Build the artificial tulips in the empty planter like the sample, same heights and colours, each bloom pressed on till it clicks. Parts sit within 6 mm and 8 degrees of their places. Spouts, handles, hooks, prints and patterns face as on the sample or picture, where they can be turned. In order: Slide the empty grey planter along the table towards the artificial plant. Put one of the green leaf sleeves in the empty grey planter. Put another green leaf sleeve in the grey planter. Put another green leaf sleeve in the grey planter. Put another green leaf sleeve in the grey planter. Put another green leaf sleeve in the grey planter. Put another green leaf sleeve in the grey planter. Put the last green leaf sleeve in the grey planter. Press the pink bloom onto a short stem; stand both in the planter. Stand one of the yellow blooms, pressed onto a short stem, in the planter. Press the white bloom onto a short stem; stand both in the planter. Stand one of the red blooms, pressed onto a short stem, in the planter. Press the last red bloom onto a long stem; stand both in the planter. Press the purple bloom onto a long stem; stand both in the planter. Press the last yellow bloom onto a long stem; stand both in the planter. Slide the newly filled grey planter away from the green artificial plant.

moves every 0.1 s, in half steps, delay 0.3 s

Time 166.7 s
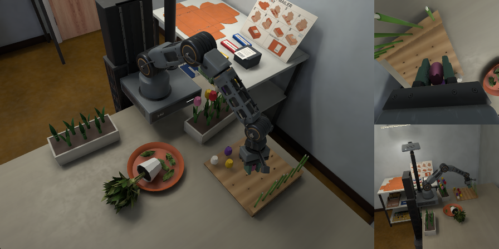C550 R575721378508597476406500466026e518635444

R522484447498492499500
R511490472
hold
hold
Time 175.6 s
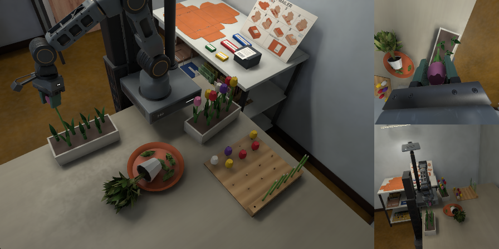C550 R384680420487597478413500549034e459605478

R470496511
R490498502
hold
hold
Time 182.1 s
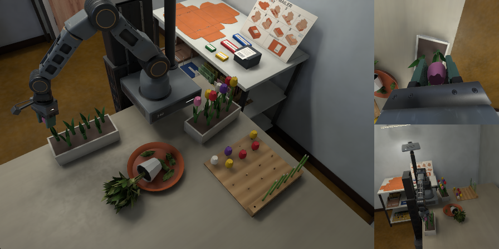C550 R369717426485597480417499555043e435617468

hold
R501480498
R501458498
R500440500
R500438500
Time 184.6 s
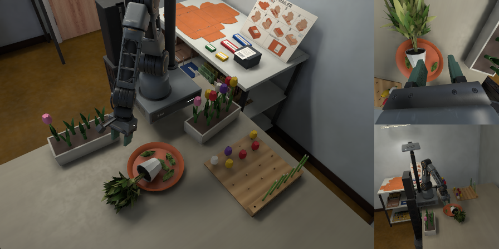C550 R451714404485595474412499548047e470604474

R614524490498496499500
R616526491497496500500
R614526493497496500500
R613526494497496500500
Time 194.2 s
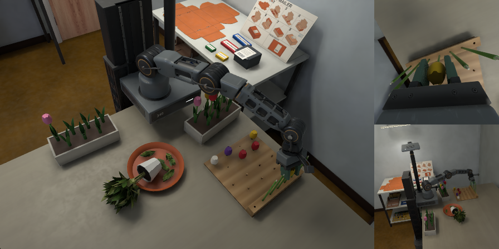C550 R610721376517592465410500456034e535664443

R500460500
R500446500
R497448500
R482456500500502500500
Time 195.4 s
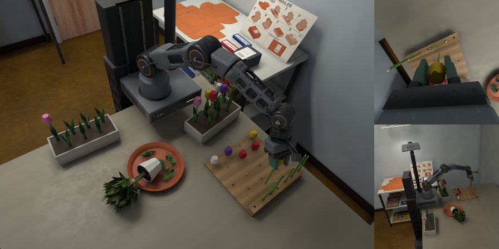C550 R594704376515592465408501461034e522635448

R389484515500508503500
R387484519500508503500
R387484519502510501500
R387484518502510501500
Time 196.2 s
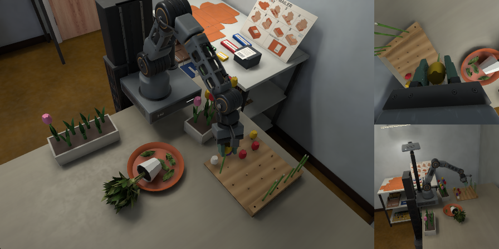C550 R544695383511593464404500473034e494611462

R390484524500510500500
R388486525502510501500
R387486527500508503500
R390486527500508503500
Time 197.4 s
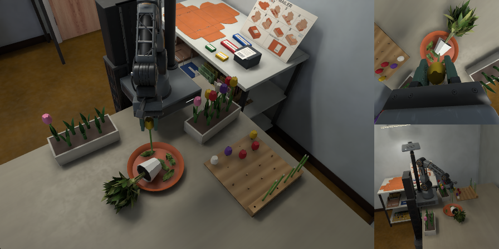C550 R474686400504593462400501491034e474603495

R389488534502510501500
R388486535502510501500
R389488537500508500500
R391490538500508500500
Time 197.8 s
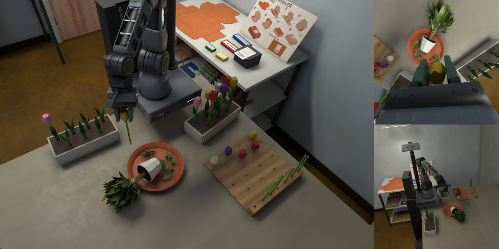C550 R452684408501593462400501498034e478604499

R391490538502508501500
R391490538502508501500
R391492541500510500500
R390492542500510500500
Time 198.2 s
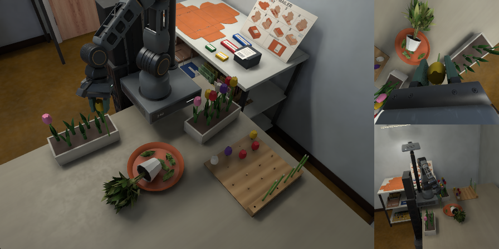C550 R429681416499593462400501504034e479603495

R391494544502508501500
R395496542502508501500
R401500542500508500500
R422504533500506500500
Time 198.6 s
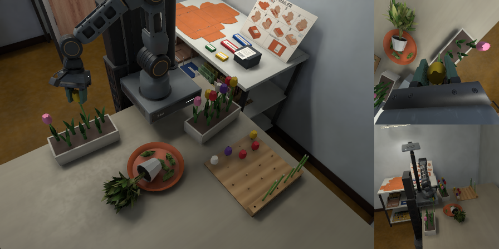C550 R410680424497593462401501510034e473603489

R445508524500504500500
R472506511
hold
hold
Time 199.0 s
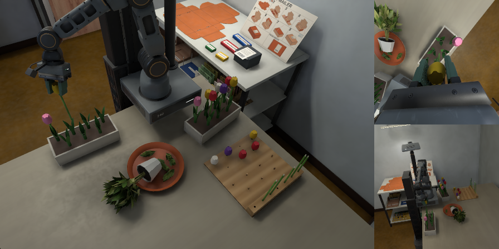C550 R387679433495593463401501516034e463604484

hold
hold
hold
hold
R500516500
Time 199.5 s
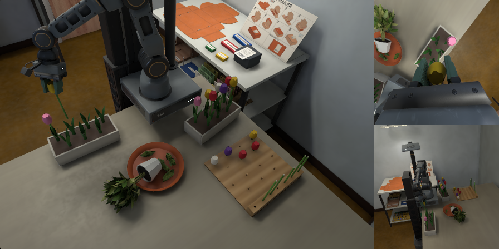C550 R384680435494593463401501517034e460604483

R500532500
R499546502
R500552503
R502554501
R500552500
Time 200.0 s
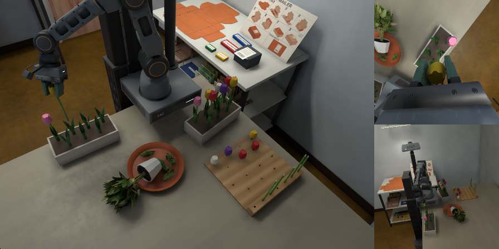C550 R384685435494593463401501517034e459604483

R500540500
R500530500
R500520500
R500518500502500501500
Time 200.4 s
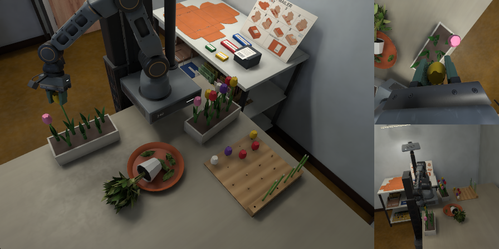C550 R384694435494593463401501517034e455606481

hold
hold
hold
R500512500
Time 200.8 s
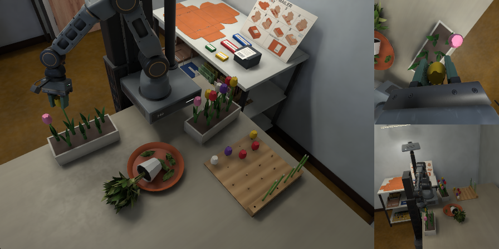C550 R384700435494593464401500517034e452606480

R500524500
R500528500
R500522500
R502518501
R500516500
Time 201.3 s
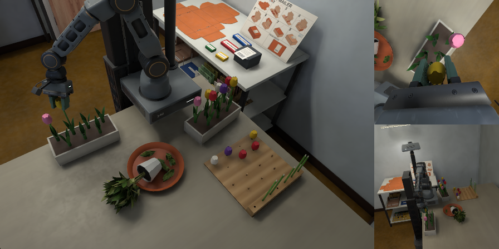C550 R384703435494593464401500517034e451607479

R500510500
hold
hold
hold
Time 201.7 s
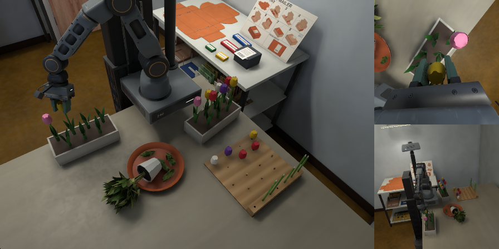C550 R384706435494593464401500517034e448608478

R500514500
R500530500
R500538500
R500536500
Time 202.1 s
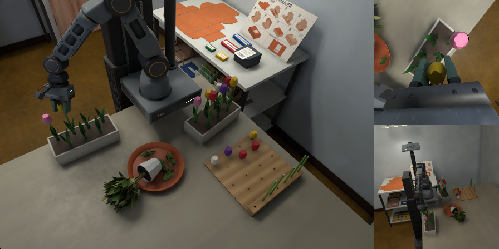C550 R384707435493593463401500517034e448608478

R500528500
R500518500500500500513
R500508500
hold
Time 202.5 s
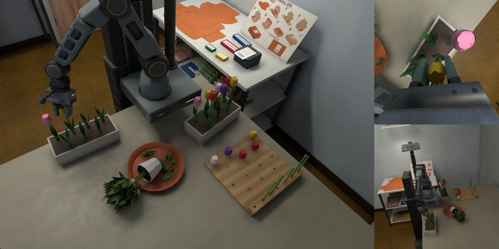C550 R384714435494593463401500517034e444610477

hold
hold
hold
hold
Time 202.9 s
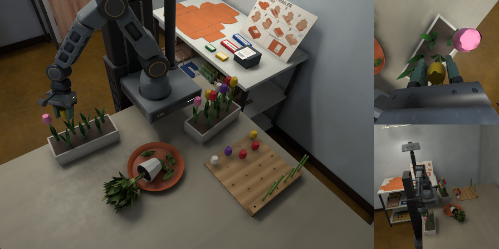C550 R384716435494593463401500517044e443610476

hold
R500480500
R500460500
R500444500
R503438500
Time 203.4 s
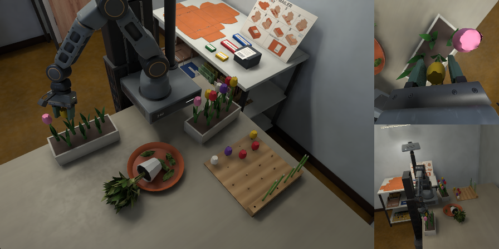C550 R384716435494593463401500517047e443610476

R510440495500496500500
R522450487500490500500
R549470474501484498500
R575488462500478497500
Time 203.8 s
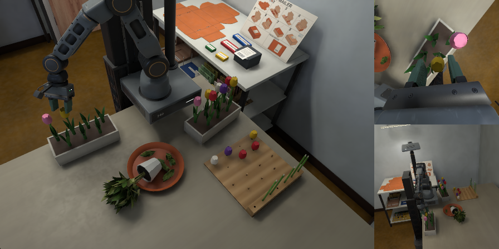C550 R384706435494593463401500517047e449608479

R593502456498474499500
R600512457500474500500
R605518458500474500500
R605522461500472500500
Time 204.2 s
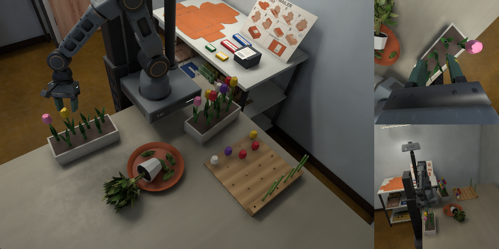C550 R396699429499593463400500504047e457605480

R604524465498472499500
R604526468498472499500
R605528469500472500500
R606530472500472500500
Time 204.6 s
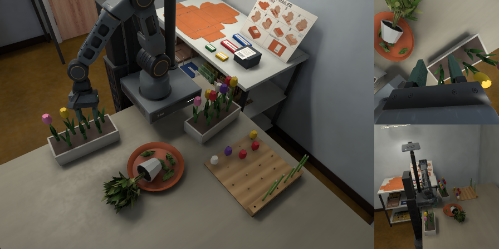C550 R418703420506593464401500484047e464604481

R606532475498472499500
R605530477498472499500
R606532478500472500500
R608532479500472500500
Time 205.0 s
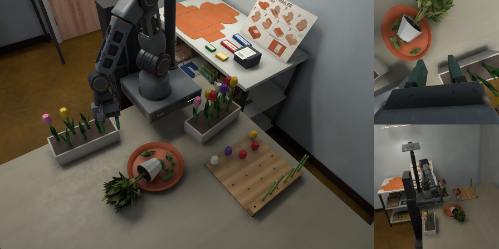C550 R439709414513593465406500465047e468603481

R607534483500472497500
R607534486500472497500
R608534488498472499500
R608532490500474500500
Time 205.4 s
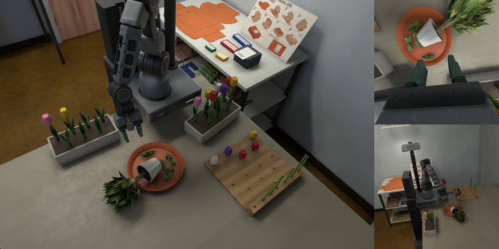C550 R459715410518593468414499449047e469604477

R609534493500472500500
R607534492498472499500
R606534496498472499500
R606534499500472500500
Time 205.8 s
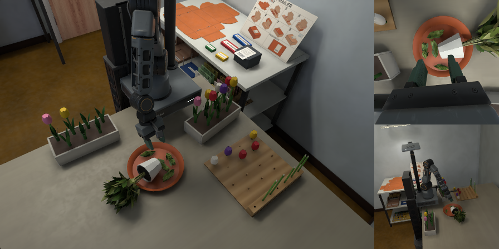C550 R484722407525593473427500431047e473605469

R608534500500472500500
R608536503501472498500
R608534506500474497500
R606534509498474499500
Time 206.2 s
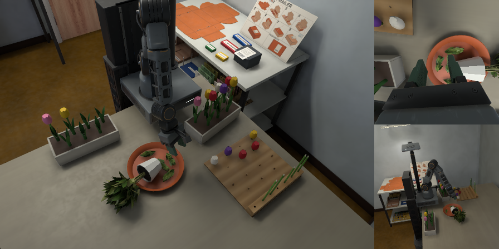C550 R506730406530593479443499418047e480609459

R603534512500472500500
R597532513501474498500
R577524511500480497500
R555516510498486499500
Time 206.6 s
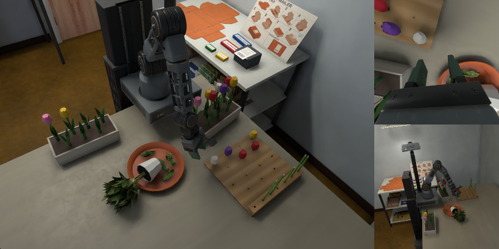C550 R526736408533593484457500410047e492615452

R527508505500492500500
R510504501
hold
hold
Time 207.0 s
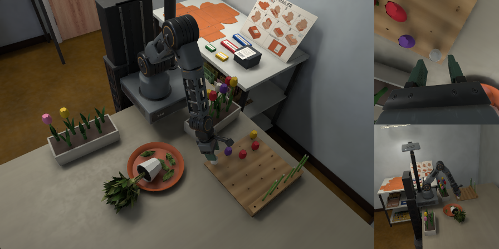C550 R543741411536593489472500404047e502620449

hold
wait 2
R502518501
R505540504
R505558504
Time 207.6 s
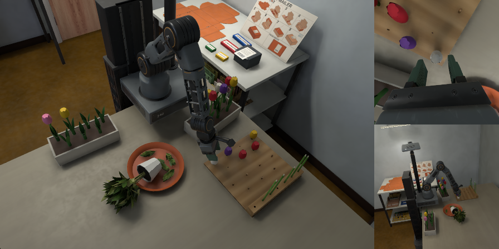C550 R544742410536593490473500404047e503621448

R502562501
R500554500
R500544500
R500524500
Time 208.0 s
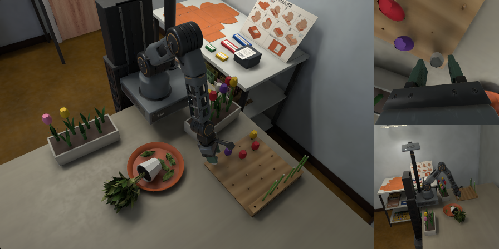C550 R544749411536593490473500404047e506625444

hold
hold
R500500500500500500474
hold
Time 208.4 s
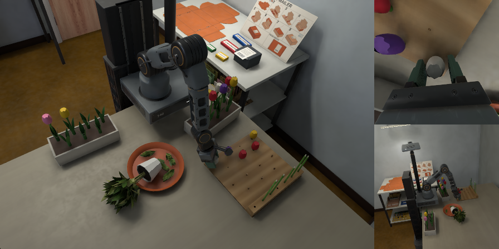C550 R544758411536593490473500404047e510632439

hold
hold
hold
hold
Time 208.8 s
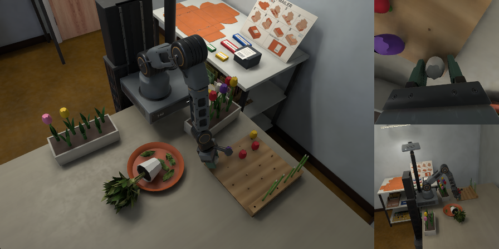C550 R544758411536593490473500404041e510632439

hold
hold
R500482500
R503466500
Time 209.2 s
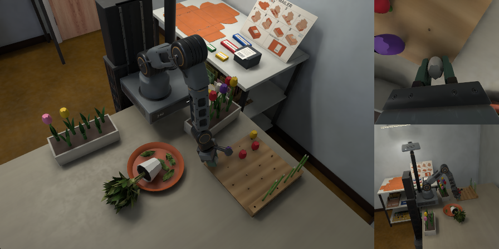C550 R544758411536593490473500404027e510632439

R515458495
R533456489
R558452481
R575448474
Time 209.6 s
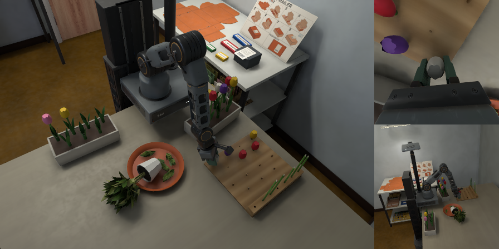C550 R545754411536593490473500404031e509630441

R586448471
R587450469
R587452469
R590454469
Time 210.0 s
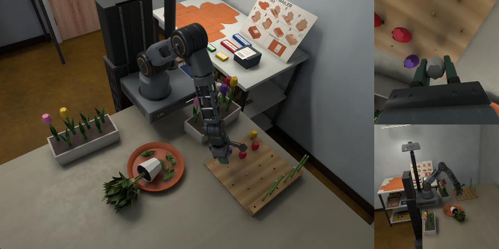C550 R558743406536593490473500404033e510626446

R590454469
R590456469
R590456469
R590456469
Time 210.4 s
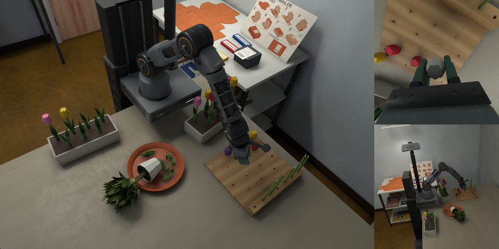C550 R574734401536593490473500404033e515628448

R591456470
R591456470
R590458469
R581460470
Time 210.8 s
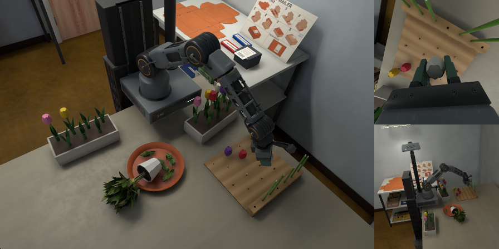C550 R595724393535593490473500404033e521635447

R566468478
R548476484
R525486490
hold
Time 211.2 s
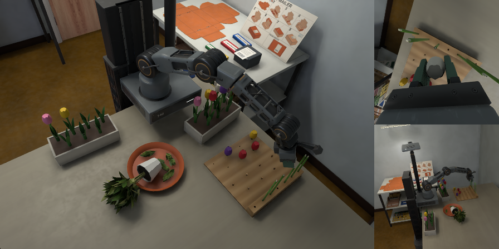C550 R613716387535593490472500404033e530649444

hold
hold
hold
hold
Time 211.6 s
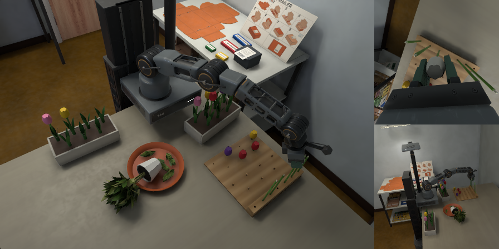C550 R617714386536593490472500404033e533659443

hold
R502512501
R500522503
R500524503
R500516500
R501510498
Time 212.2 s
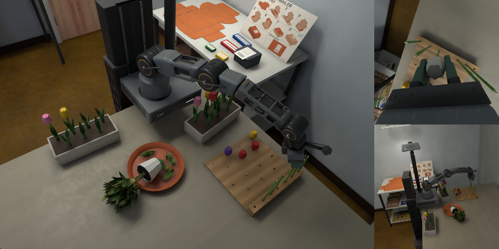C550 R618715386536593490472500404033e533659443

R504508498
R503508500
R500510500
R498510496
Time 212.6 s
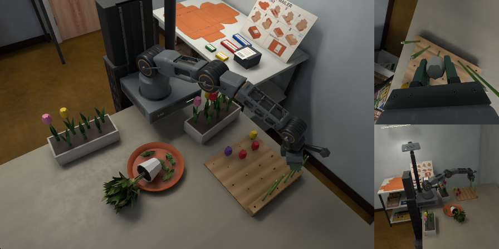C550 R618718386536593490472500404033e534660443

R498512490
hold
R500506497
hold
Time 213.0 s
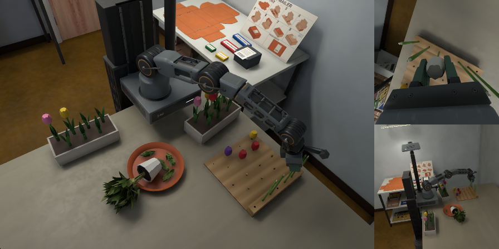C550 R618720386536593490472500404033e534662443

hold
R500520500
R502532501
R499534502
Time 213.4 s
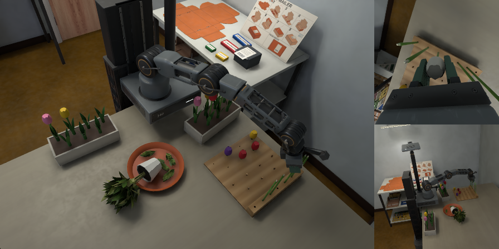C550 R618720385536593489472500404033e534663442

hold
R499532502
hold
R499530502503500505504
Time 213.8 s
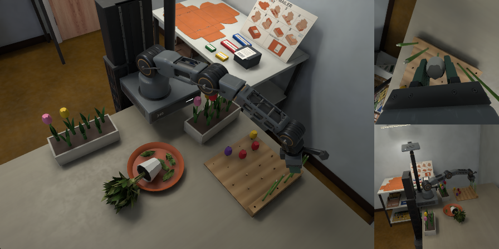C550 R618721384538592489472499404033e534663442

R499524502
R499514502
R499506502
R499498502502500501500
R499480502
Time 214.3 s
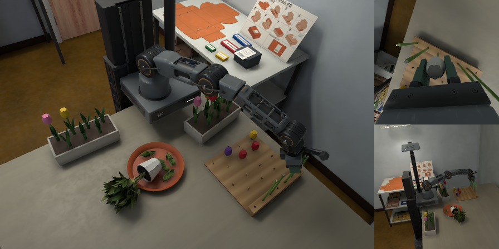C550 R618721384537592489472500404033e534664442

R500462500
R500448500
R497450500
R483456501500502500500
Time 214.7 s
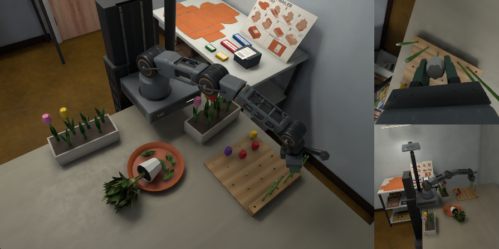C550 R618719385536593490472500404034e534663442

R465466501500504500500
R436470503500508500500
R414472505500510500500
R399474510500510500500
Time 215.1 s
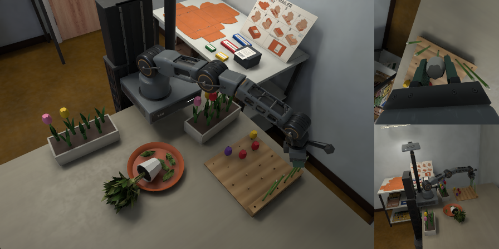C550 R617709385536593490472500404034e533658443

R392478512502510501500
R389480515502512501500
R388480517502512501500
R389482518502512501500
